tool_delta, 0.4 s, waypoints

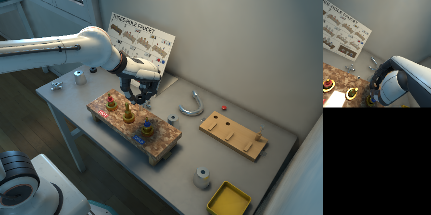R -78 553 621, 0 100 1, 78 0 63, 28, tips 21 40 177, 34 89 178, 9 89 178, -14 60 80, -31 60 72. Base. Camera 777, 0 70 71, 100 1 0

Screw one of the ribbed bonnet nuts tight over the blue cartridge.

R451486507501499492485t501513497i499493498m500494498r500500500l501500500 B500500500
